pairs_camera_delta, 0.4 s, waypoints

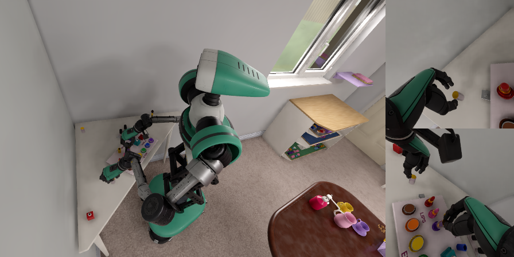R -401 107 1087, -23 68 69, -92 9 -38, 2, tips 15 38 125, 24 55 126, 6 55 125, -10 41 66, -22 39 60. L -447 271 962, -25 68 69, 91 -7 40, 35, tips 15 -22 124, 24 -72 125, 7 -72 126, -10 -40 66, -21 -39 59. Base. Camera 1019, 23 -68 -70

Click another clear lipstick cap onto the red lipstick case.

R: position x=-1 y=+2 z=+2 grip=-2 thumb thumb_x=+1 thumb_y=+13 thumb_z=-4 index index_x=-2 index_y=-9 index_z=-2 middle middle_x=-1 middle_y=-7 middle_z=-2 ring ring_x=+0 ring_y=+0 ring_z=-3 little little_x=+1 little_y=+0 little_z=-3 | L: position x=+0 y=+0 z=+0 grip=-1 thumb thumb_x=+0 thumb_y=+0 thumb_z=+1 index index_x=+0 index_y=+0 index_z=+1 middle middle_x=+0 middle_y=+0 middle_z=+0 ring ring_x=+0 ring_y=+0 ring_z=+0 little little_x=+0 little_y=+0 little_z=+0 | base forward=+0 left=+0 turn_left=+0.0
